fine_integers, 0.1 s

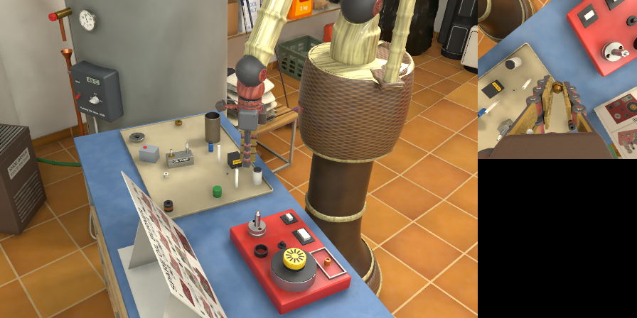R 463 372 192, 0 -1 -100, 27 96 -1, 18. Base. Camera 685 1513 997, -14 -81 -57, -99 15 2
46320,37153,19191,4335,31072,-123,1808,0,0,0

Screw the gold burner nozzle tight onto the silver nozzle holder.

46166,40409,19395,1747,31328,-135,993,5,2,0
